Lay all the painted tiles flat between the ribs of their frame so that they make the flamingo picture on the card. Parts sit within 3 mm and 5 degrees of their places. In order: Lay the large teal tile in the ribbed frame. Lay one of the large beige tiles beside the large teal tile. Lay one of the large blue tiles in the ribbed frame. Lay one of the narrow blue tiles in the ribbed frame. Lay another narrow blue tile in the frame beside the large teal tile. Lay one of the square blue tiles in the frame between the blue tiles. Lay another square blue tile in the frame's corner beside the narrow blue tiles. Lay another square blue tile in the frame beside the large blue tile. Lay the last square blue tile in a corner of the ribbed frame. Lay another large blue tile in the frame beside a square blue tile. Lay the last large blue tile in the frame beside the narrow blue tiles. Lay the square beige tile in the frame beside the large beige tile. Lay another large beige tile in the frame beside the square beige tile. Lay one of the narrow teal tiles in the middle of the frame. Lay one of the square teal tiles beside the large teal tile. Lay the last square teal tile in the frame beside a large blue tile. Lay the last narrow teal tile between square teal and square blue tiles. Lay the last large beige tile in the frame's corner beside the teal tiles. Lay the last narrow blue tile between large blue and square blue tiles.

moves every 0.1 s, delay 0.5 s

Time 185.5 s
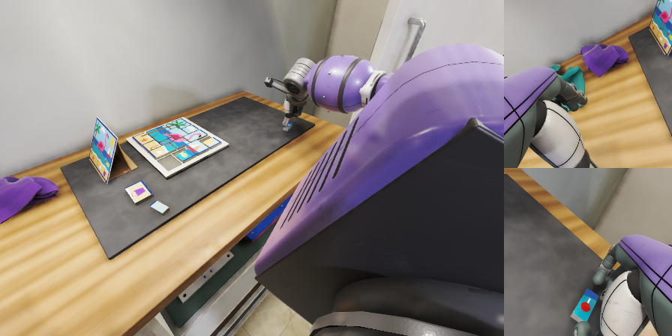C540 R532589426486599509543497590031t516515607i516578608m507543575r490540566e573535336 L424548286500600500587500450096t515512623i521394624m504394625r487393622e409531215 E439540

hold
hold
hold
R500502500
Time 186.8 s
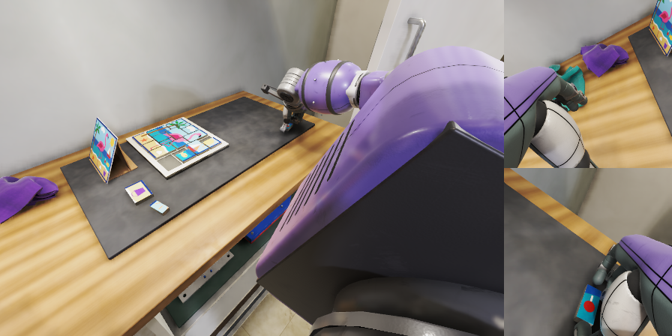C540 R534596429488599511553497584031t516515607i516578608m507543575r490540566e567534340 L424548286500600500587500450096t515512623i521394624m504394625r487393622e409531215 E439540

Rt501511499i501489500
Rt500502499i500498499m500500499r500500499
Rt500503499i500498499m500500497r500500497
hold
Ri500497499m500500497r500500497
R500498500t500503499m500500497r500500497
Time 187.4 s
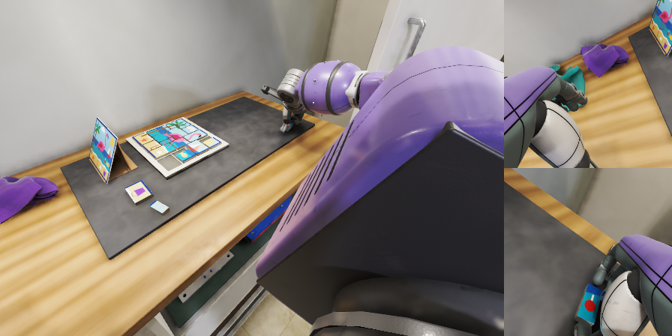C540 R534596429488599511553497584029t516516607i516577608m507543575r490540566e567534340 L424548286500600500587500450096t515512623i521394624m504394625r487393622e409531215 E439540

R500495500m500500497r500500497
R499490499t501504499i501496499m500500497r500500497
R496485498m500500497r500501498
R488484495500501500500
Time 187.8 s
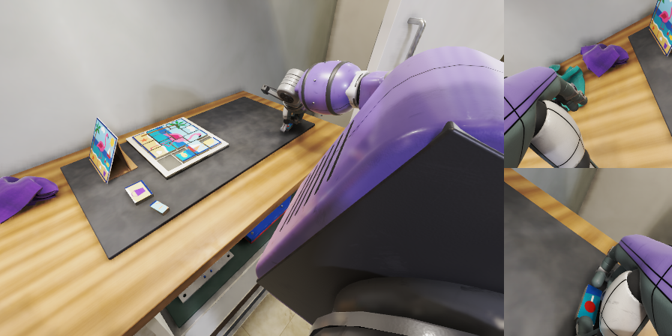C540 R534596429488599511553497584024t516520606i516574607m507543572r490540564e567534340 L424548286500600500587500450096t515512623i521394624m504394625r487393622e409531215 E439540

R477486489500502500500m500501498r500501499
R464490484500503501500
R454495478500503501500t499504499m500501498r500501499
R447498475500503500500
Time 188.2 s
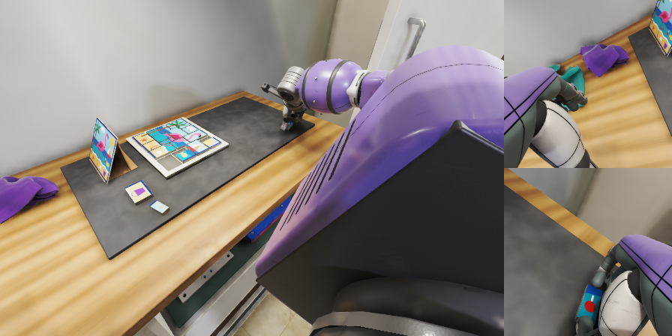C540 R534594428488599511553497584024t516520606i516574607m507544568r490540560e568534340 L424548286500600500587500450096t515512623i521394624m504394625r487393622e409531215 E439540

R444499474500504500500
R441500472500504500500e464491513 Le500501500
R443501472500504501500e461494511
R444501473499504501500e458495508
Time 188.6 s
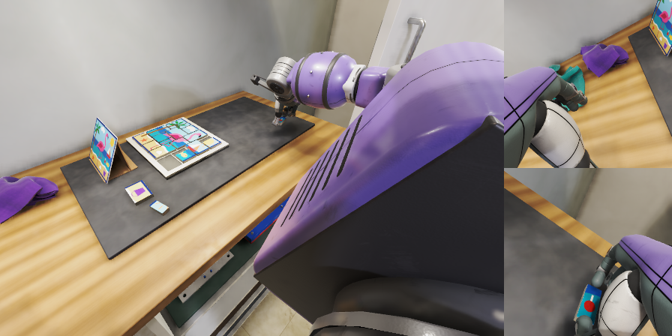C540 R524588424488599512556497583024t517520606i517574607m507544566r490541558e566533341 L424548286500600500587500450096t515512623i521394624m504394625r487393622e409531215 E439540

R442499473500504501500e452492508
R442500473500504500500e450493504
R441500473500504501500
R445500474500504501500
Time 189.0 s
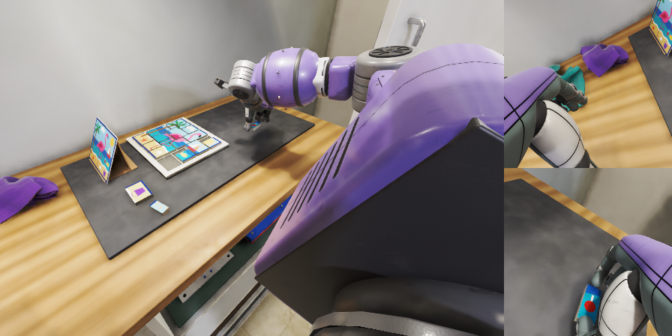C540 R500587413488598513560496580024t516520606i517574607m507545564r490542558e553528346 L424548286500600500587500450096t515512623i521394624m504394625r487393622e409531215 E439540

R445500474500504501500
R453501478501503500500
R464502483501502500500
R477502489
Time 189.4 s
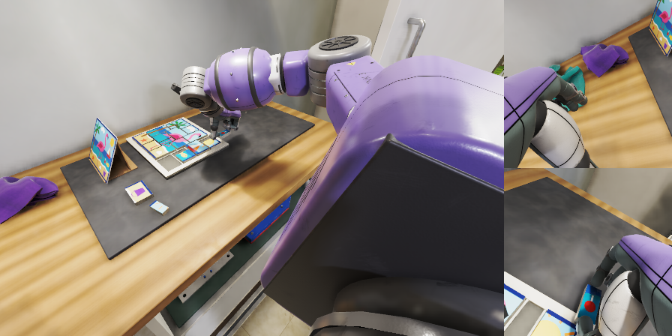C540 R472588400488598514566497575024t516520606i517574607m507545564r490542558e528525349 L424548286500600500587500450096t515512623i521394624m504394625r487393622e409531215 E439540

R488503495500501501500
R495504498
R499504500
R500503500
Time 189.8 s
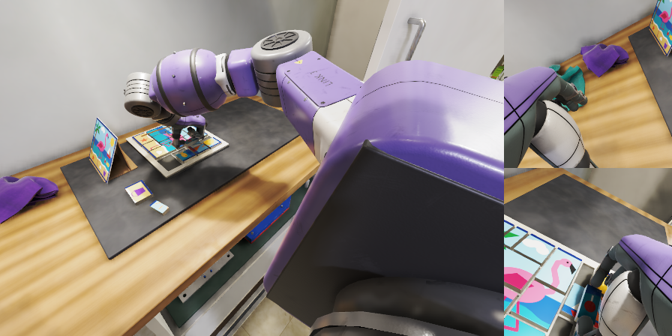C540 R450588390488598515570497572024t516520606i517574607m507545564r490542558e508525346 L424548286500600500587500450096t515512623i521394624m504394625r487393622e409531215 E439540

hold
hold
R500500500
hold
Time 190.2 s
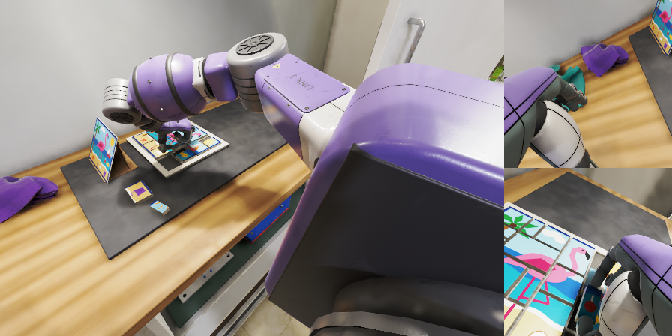C540 R445589388488598516571497571024t516520606i517574607m507545564r490542558e504525345 L424548286500600500587500450096t515512623i521394624m504394625r487393622e409531215 E439540

hold
R499502500499501499500
R499504500498502498500
R499505500498502498500
R500506500t501504500i500495499
R500505500
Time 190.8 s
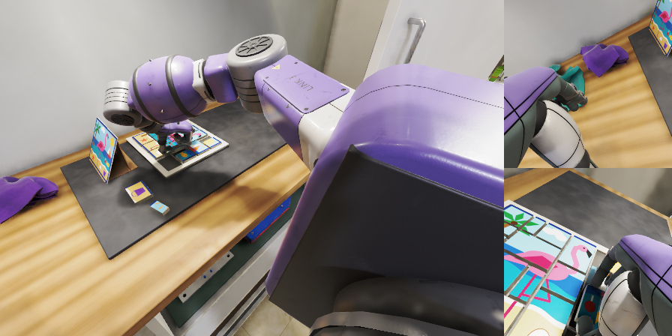C540 R445590388488598516571497571024t516520606i517574607m507545564r490542558e504526345 L424548286500600500587500450096t515512623i521394624m504394625r487393622e409531215 E439540

R500503500
R500502500
hold
hold
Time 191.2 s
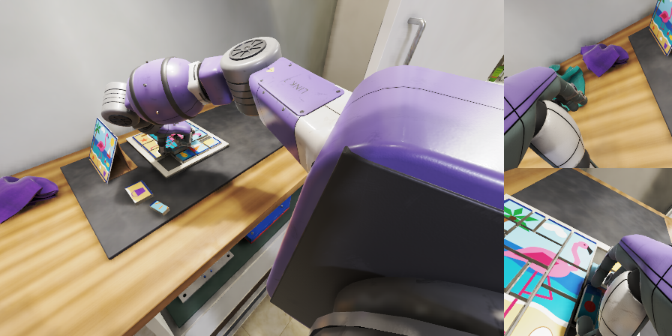C540 R445592388490599514572498569024t516520606i517574607m507545564r490542558e502527344 L424548286500600500587500450096t515512623i521394624m504394625r487393622e409531215 E439540

R500499500500499500500
hold
R500499500500498500500
R500500500500498500500
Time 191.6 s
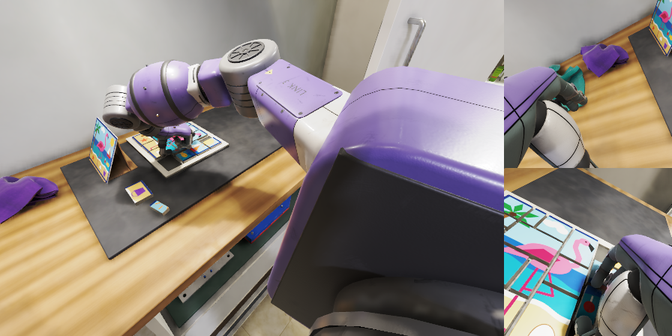C540 R445593388490599514572498569024t517520607i516573608m507545564r490542558e501527344 L424548286500600500587500450096t515512623i521394624m504394625r487393622e409531215 E439540

hold
R500501500
hold
hold
hold
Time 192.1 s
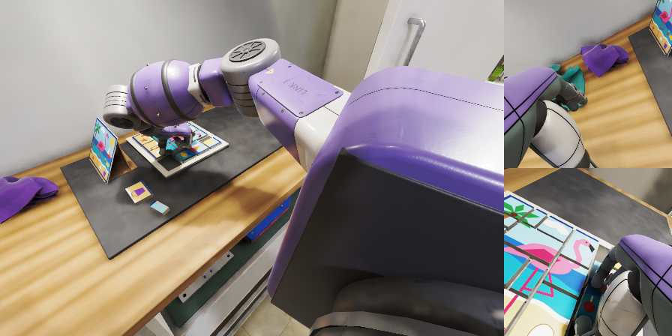C540 R445593388490599513571498570024t517520607i516573608m507545564r490542558e502527344 L424548286500600500587500450096t515512623i521394624m504394625r487393622e409531215 E439540

Rt500502499i500498499
Rt499500500i500499500
Rt500499500i500501500
Rt500498500i500502500
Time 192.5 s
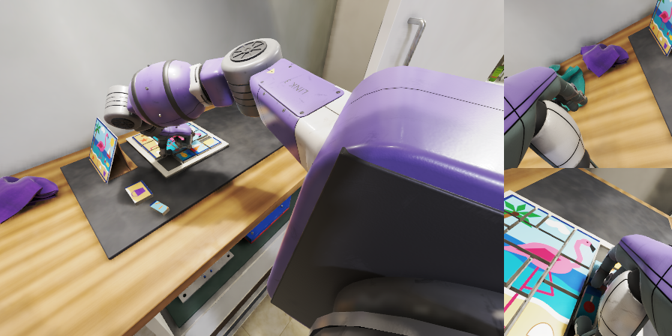C540 R445593388490599513570498571024t517520607i516573608m507545564r490542558e502527344 L424548286500600500587500450096t515512623i521394624m504394625r487393622e409531215 E439540

Rt500497500i500503500
Rt499496501i499504500m500499502r500499502
Rt499497500m500499505r500499505
Rm500499507r500499505
Rm500500506r500499505
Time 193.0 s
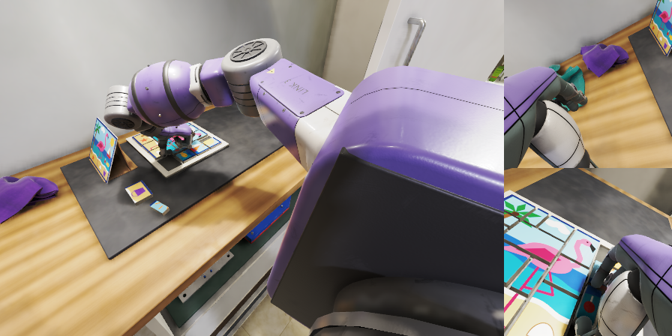C540 R445593388490599513570498571025t517519607i516574608m507545564r490542558e502527344 L424548286500600500587500450096t515512623i521394624m504394625r487393622e409531215 E439540

Rm500500504
Rm500500503r500500502
Rr500500501
R500499500
